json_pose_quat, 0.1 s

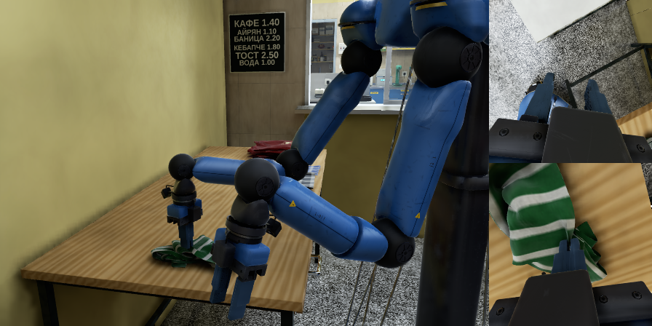R 602 -115 863, 0 0 -100, 63 78 0, 3. L 499 329 954, 25 7 -97, 56 -83 9, 44. Base. Camera 508 938 1359, -7 -97 -25, -100 8 -2
{"right": {"position": [0.602, -0.115, 0.863], "rotation": [0.001, 0.332, 0.943, 0.001], "gripper": 0.003}, "left": {"position": [0.499, 0.329, 0.954], "rotation": [0.004, 0.946, 0.295, 0.131], "gripper": 0.044}, "base": [0.000, 0.000, 0.000]}

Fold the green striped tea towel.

{"right": {"position": [0.599, -0.118, 0.886], "rotation": [0.005, 0.357, 0.934, 0.002], "gripper": 0.000}, "left": {"position": [0.498, 0.328, 0.954]}}
